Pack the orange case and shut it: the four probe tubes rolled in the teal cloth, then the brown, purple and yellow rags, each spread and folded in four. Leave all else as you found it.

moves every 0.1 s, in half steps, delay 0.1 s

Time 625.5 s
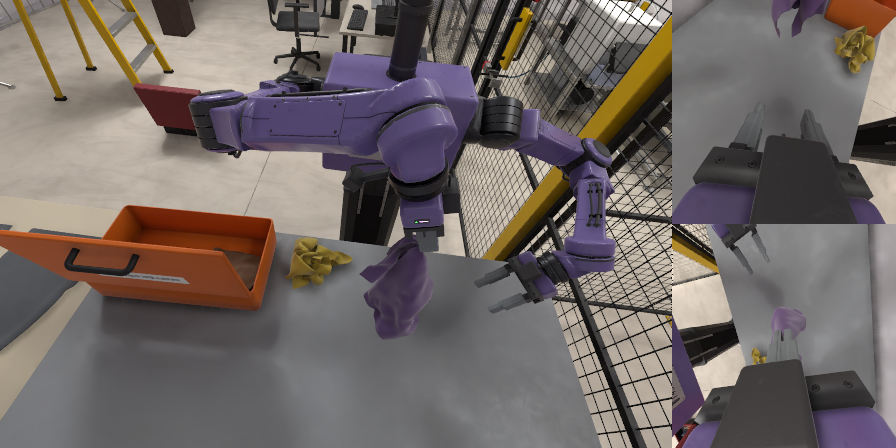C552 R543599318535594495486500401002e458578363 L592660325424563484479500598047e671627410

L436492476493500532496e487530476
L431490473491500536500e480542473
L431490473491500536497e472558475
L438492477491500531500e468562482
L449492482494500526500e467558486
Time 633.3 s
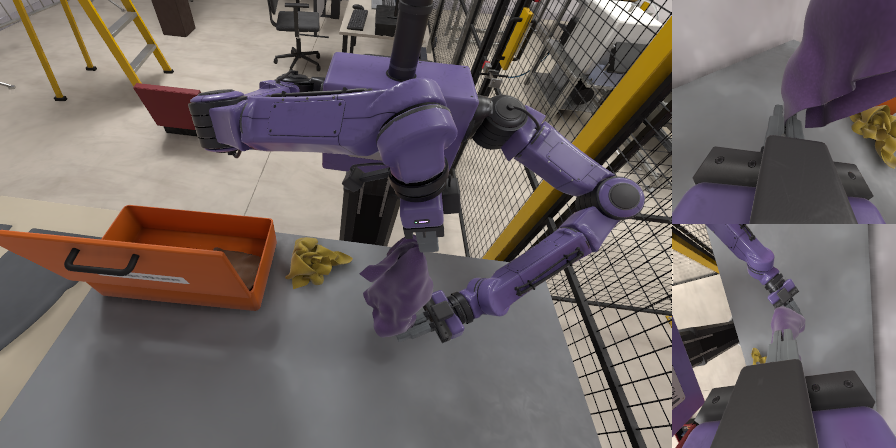C552 R543599318535594495486501401002e458578363 L542669306409527469468500595006e656619365

hold
hold
hold
hold
hold
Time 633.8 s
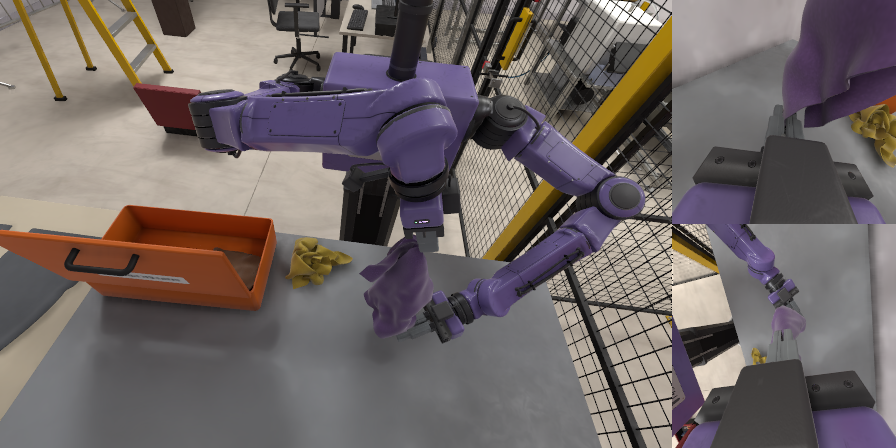C552 R543599318535594495486501401002e458578363 L542669306409527469468500595006e656618365

hold
hold
hold
hold
hold
hold
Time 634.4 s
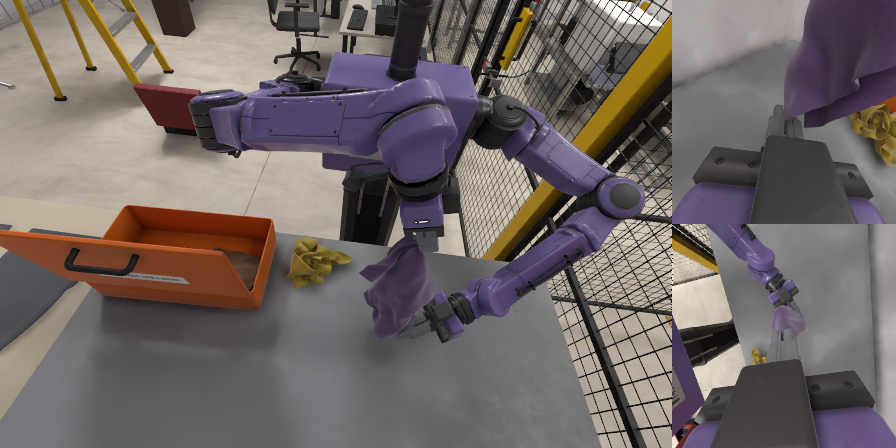C552 R543599318535594495486501401002e458578363 L542669306409527469468500595006e656618365

hold
hold
hold
hold
hold
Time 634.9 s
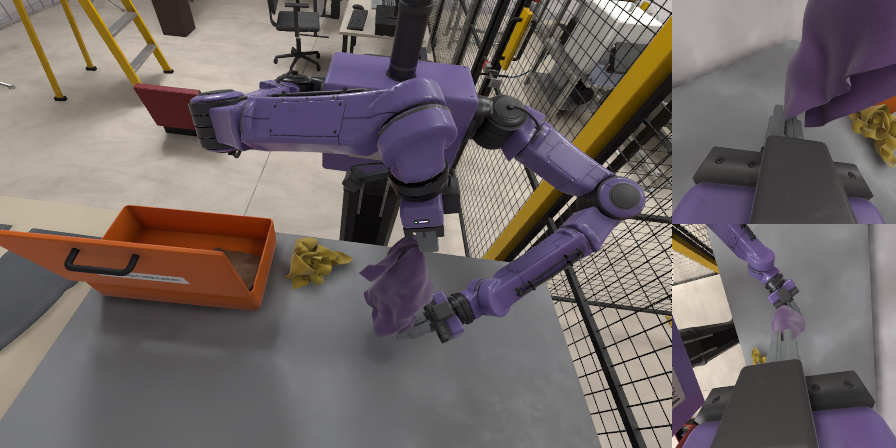C552 R543599318535594495486501401002e458578363 L542669306409527469468500595006e656618365

hold
hold
hold
hold
hold
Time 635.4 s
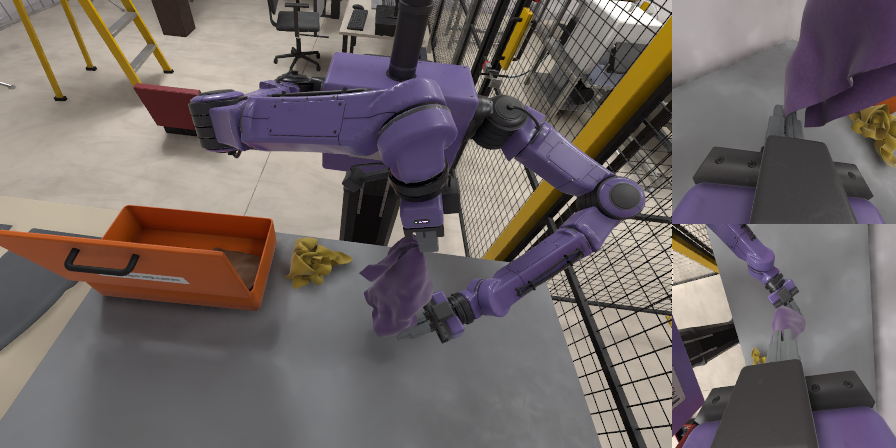C552 R543599318535594495486501401002e458578363 L542669306409527469468500595006e656618365

hold
hold
hold
hold
hold
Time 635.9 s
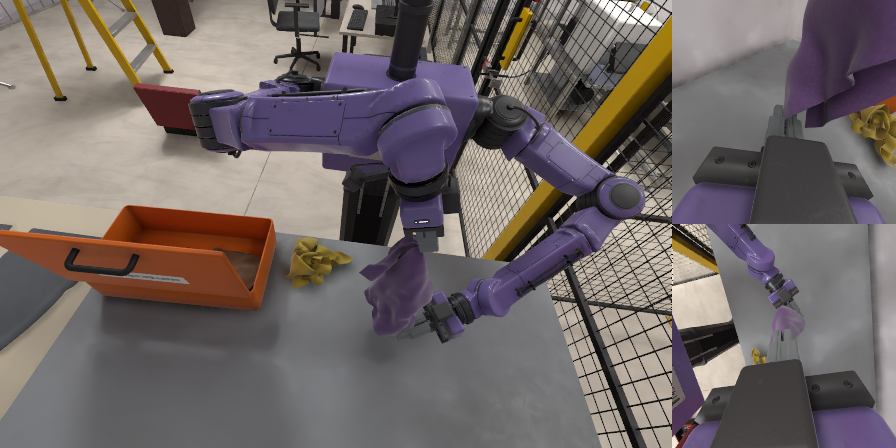C552 R543599318535594495486501401002e458578363 L542669306409527469468500595006e656618365

hold
hold
hold
hold
hold
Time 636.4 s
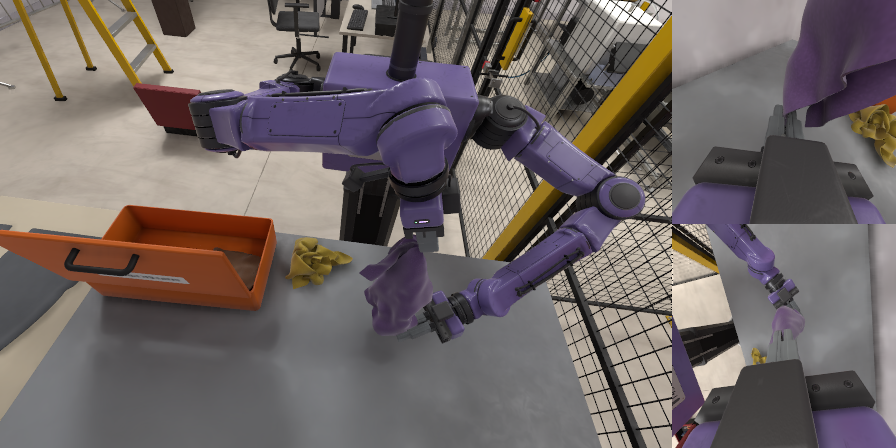C552 R543599318535594495486501401002e458578363 L542669306409527469468500595006e656618365

hold
hold
hold
hold
hold
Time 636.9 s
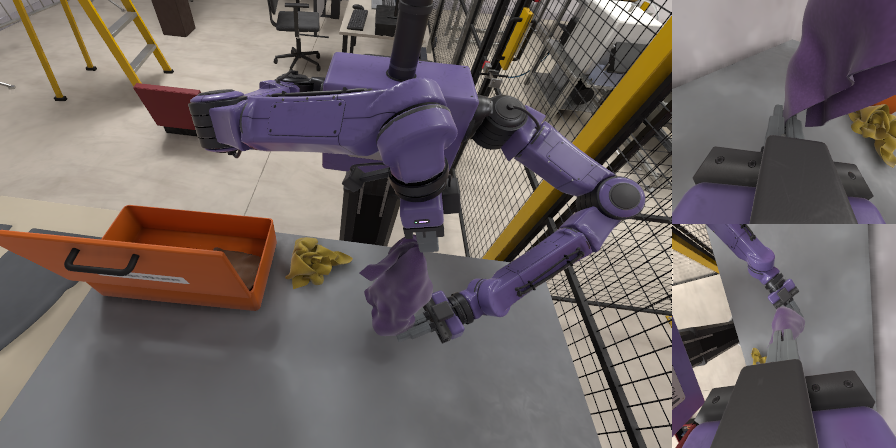C552 R543599318535594495486501401002e458578363 L542669306409527469468500595006e656618365

hold
hold
hold
hold
hold
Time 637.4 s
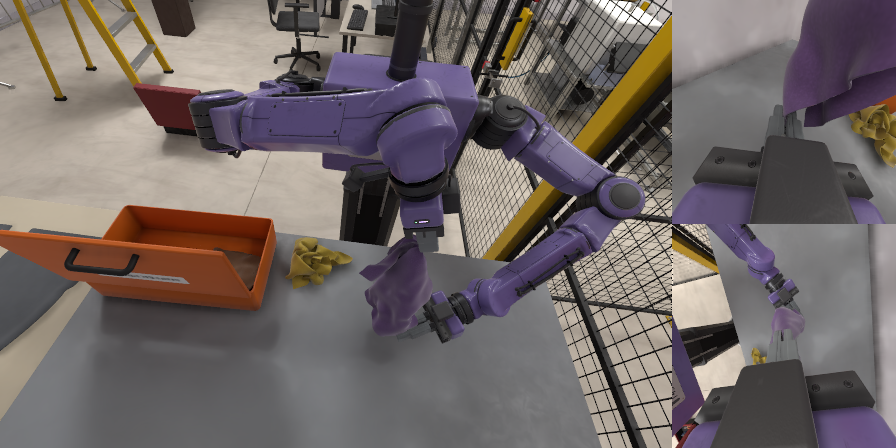C552 R543599318535594495486501401002e458578363 L542669306409527469468500595006e656618365

hold
hold
hold
hold
hold
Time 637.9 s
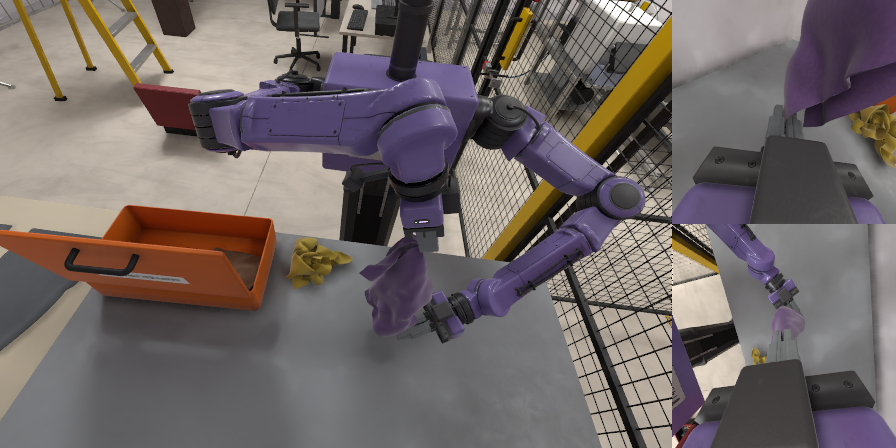C552 R543599318535594495486501401002e458578363 L542669306409527469468500595006e656618365

hold
hold
hold
hold
hold
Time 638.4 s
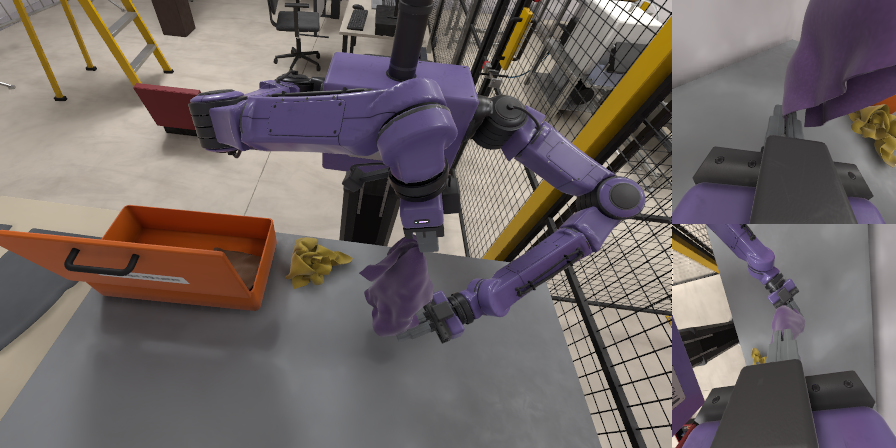C552 R543599318535594495486501401002e458578363 L542669306409527469468500595006e656618365

hold
hold
hold
hold
hold
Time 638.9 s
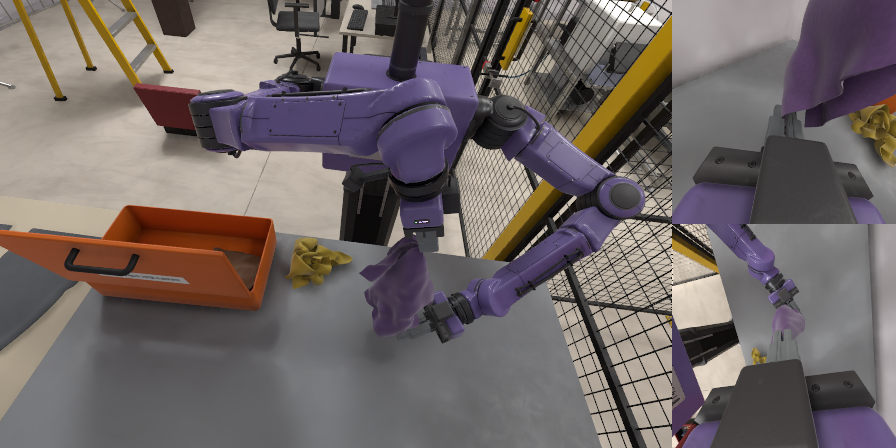C552 R543599318535594495486501401002e458578363 L542669306409527469468500595006e656618365

hold
hold
hold
hold
hold
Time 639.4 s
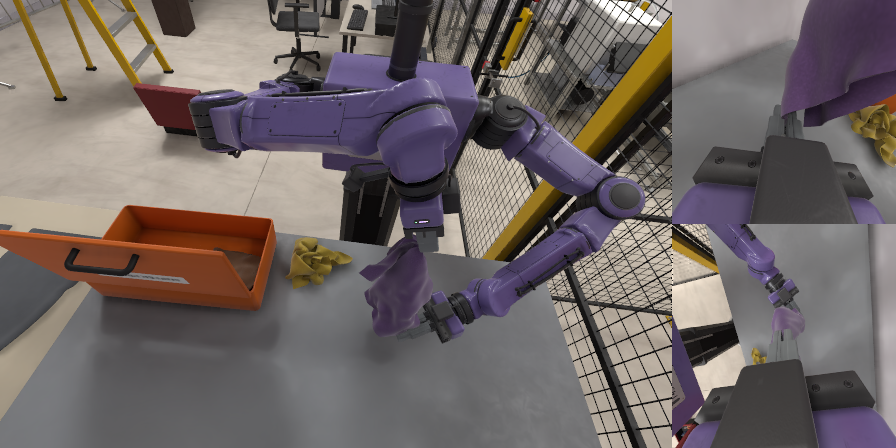C552 R543599318535594495486501401002e458578363 L542669306409527469468500595006e656618365

hold
hold
hold
hold
hold
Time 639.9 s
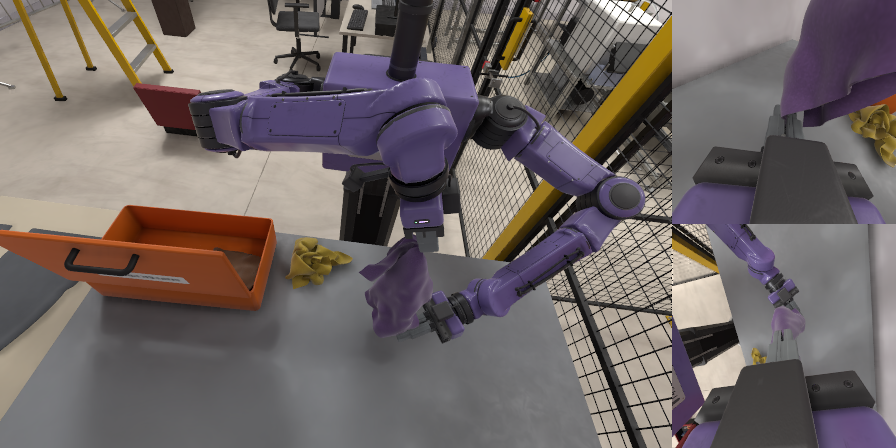C552 R543599318535594495486501401002e458578363 L542669306409527469468500595006e656618365

hold
hold
hold
hold
hold
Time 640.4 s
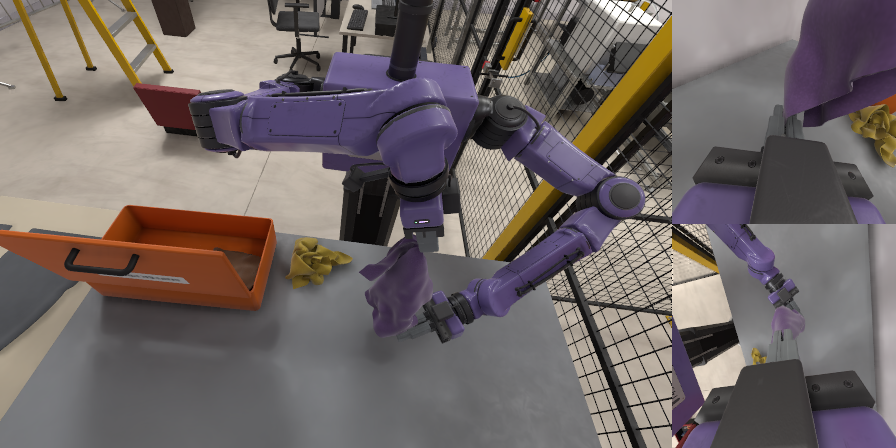C552 R543599318535594495486501401002e458578363 L542669306409527469468500595006e656618365

hold
hold
hold
hold
hold
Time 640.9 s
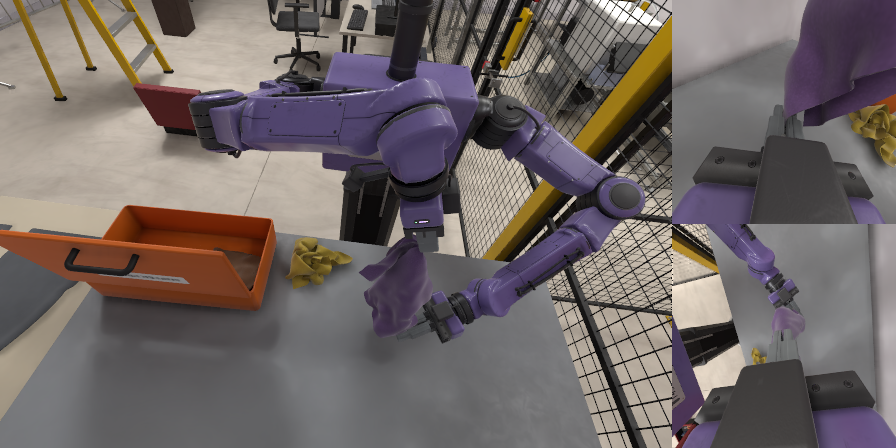C552 R543599318535594495486501401002e458578363 L542669306409527469468500595006e656618365

hold
hold
hold
hold
hold
